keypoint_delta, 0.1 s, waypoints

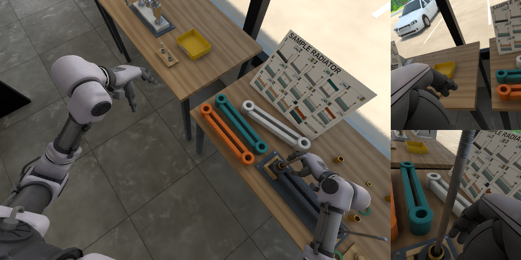R 383 758 143, -35 93 8, 14 -3 99, 31, tips 15 23 124, 22 69 126, 5 69 125, -12 42 59, -27 39 53. L -171 533 333, 18 98 -8, -39 0 -92, 96, tips 15 12 123, 26 -105 124, 5 -106 125, -16 -106 122, -40 -102 103. Base. Head 23 69. Camera 869, 0 93 36, 100 0 0

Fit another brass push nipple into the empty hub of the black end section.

R538485493500497483491498498t500496500i500505500m500505500r500498506l501499504 L501500499499501501499500502 B500500500
